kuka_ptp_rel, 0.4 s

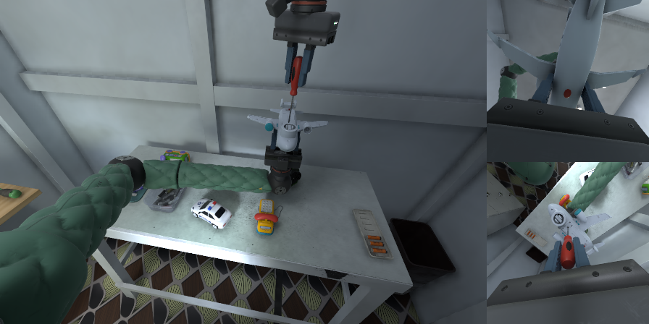R joints 149 25 -126 112 137 -71 91, 622 -27 547, 3 1 -100, 48 88 2, 22. L joints 67 27 -92 106 -114 -96 99, 651 -28 397, 0 0 100, 0 100 0, 51. Torso joints 665. Base. Head 9 39. Camera 148 14 684, 76 13 -64, 16 -99 0

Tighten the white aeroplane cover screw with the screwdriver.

R: PTP_REL {A1 -7.95, A2 4.33, A3 10.00, A4 0.17, A5 -7.16, A6 -6.81, A7 -43.60}
R: GRIP(0.0)
L: PTP_REL {A1 0.03, A2 0.02, A3 0.01, A4 0.10, A5 -0.01, A6 0.04, A7 -0.07}
L: GRIP(41.3)
